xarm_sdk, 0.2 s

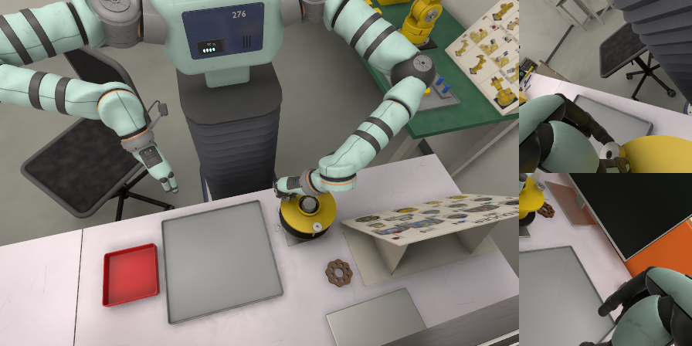R 379 -199 246, 1 0 -100, 94 35 0, 20, tips 13 17 104, 13 62 106, 6 37 62. L 426 81 137, 0 0 -100, 38 92 0, 7, tips 16 -27 104, 13 -56 105, 6 -37 54. Base. Camera 732 -69 832, -49 12 -86, 23 97 1
right.set_servo_cartesian([379.1, -198.6, 245.8, 179.8, 0.3, 110.4])
right.set_gripper_position(208)
right.move_thumb(12.8, 16.9, 103.9)
right.move_index(13.2, 61.8, 105.8)
right.move_middle(5.5, 36.8, 62.1)
left.set_servo_cartesian([426.3, 81.4, 137.4, 179.9, 0.0, 157.5])
left.set_gripper_position(76)
left.move_thumb(15.6, -26.5, 104.3)
left.move_index(12.7, -55.6, 105.4)
left.move_middle(5.7, -37.1, 53.7)
base.move(0.0, 0.0, 0.0)

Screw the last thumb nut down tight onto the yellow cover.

right.set_servo_cartesian([379.5, -198.9, 245.5, 179.8, 0.2, 110.4])
right.set_gripper_position(215)
right.move_thumb(13.0, 17.4, 104.0)
right.move_index(13.2, 61.7, 105.8)
right.move_middle(5.6, 36.8, 62.2)
left.set_servo_cartesian([428.5, 79.3, 137.8, 180.5, 0.0, 131.0])
left.set_gripper_position(0)
left.move_thumb(13.2, -38.7, 100.4)
left.move_index(14.8, -42.8, 101.7)
left.move_middle(5.6, -37.1, 53.1)
base.move(0.1, 0.0, 0.0)
